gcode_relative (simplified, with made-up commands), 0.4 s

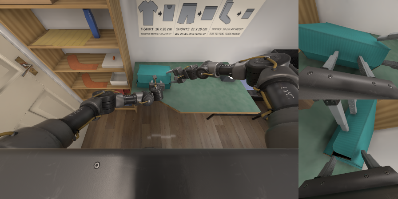R 708 -171 127, 49 53 -70, 48 50 72, 78. L 672 -57 108, 89 -4 -46, -4 -100 0, 60. Base. Head 0 57. Camera 119 0 710, 54 0 -84, 0 -100 0

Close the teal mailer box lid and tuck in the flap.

T1 G91 G1 X-1.8 Y0.0 Z-1.6 A4.0 B-3.9 C-0.2 S77.6
T2 G91 G1 X0.0 Y0.0 Z0.0 A0.0 B0.0 C0.0 S59.5
